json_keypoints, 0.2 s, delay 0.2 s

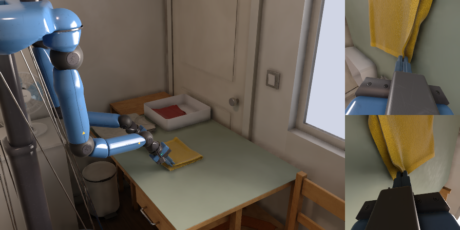R 527 -163 35, 61 0 -79, 79 -4 61, 4. L 522 62 36, 61 0 -79, -79 3 -61, 3. Base. Camera -198 -1422 949, 46 79 -41, 86 -51 -2
{"right": {"points": [454.1, -163.6, 130.3, 517.4, -163.0, 27.6, 536.8, -164.0, 42.5]}, "left": {"points": [449.1, 62.4, 130.9, 513.1, 62.9, 28.8, 531.0, 62.1, 42.5]}, "base": [0.0, 0.0, 0.000]}

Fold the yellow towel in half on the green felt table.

{"right": {"points": [445.3, -163.3, 123.0, 510.1, -162.8, 21.3, 527.8, -163.7, 35.1]}, "left": {"points": [439.2, 62.0, 123.9, 504.1, 62.3, 22.4, 521.1, 61.6, 35.5]}, "base": [0.1, 0.0, 0.000]}
